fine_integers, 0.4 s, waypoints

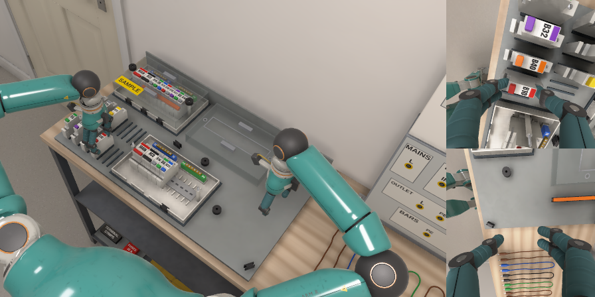R 431 -253 188, 1 0 -100, 96 -28 1, 55, tips 0 -37 146, 12 36 147, -12 36 147. L 503 297 75, -1 0 -100, 100 -5 -1, 44, tips 0 29 146, 12 -25 147, -12 -39 147. Base. Camera -137 -274 1126, 57 17 -80, 35 -93 6
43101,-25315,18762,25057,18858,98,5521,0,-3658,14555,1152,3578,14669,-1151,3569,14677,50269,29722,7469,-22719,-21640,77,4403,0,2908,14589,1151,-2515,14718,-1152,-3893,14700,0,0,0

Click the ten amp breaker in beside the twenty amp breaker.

43105,-25315,18762,25057,18858,99,5573,0,-3602,14509,1151,3614,14673,-1151,3605,14681,50111,28524,12297,-22718,-21641,79,2927,0,1601,14224,1152,-392,13960,-1151,-3856,14697,-8,-1,0
